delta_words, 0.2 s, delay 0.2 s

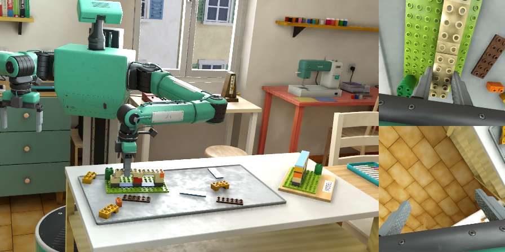R -528 514 1492, 1 100 0, 100 -1 -9, 110. L -166 660 1524, 0 100 0, 23 0 -97, 31. Base. Camera 1514, 3 29 96, 100 -9 0

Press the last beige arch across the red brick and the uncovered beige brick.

R right 0 L down 12 tipaway 0 close 31 B500500500
